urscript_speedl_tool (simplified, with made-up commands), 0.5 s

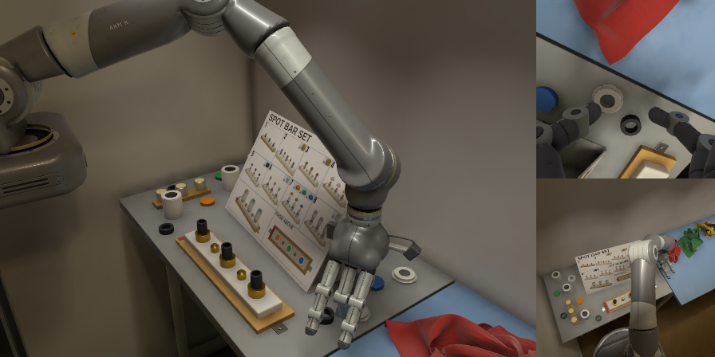R 155 605 691, -2 100 -4, -53 -5 -85, 61, tips 0 -44 170, 30 125 157, 0 40 170, -30 124 157. Camera 664, -1 45 90, 100 2 0

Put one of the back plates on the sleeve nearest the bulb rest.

speedl(in_tool([-0.008, -0.050, 0.026, 0.08, -0.02, 0.34]), a=5)
rq_move(168)
set_thumb([0.000, 0.003, 0.003])
set_index([0.000, -0.002, 0.002])
set_middle([0.000, -0.012, -0.008])
set_ring([0.000, -0.002, 0.003])
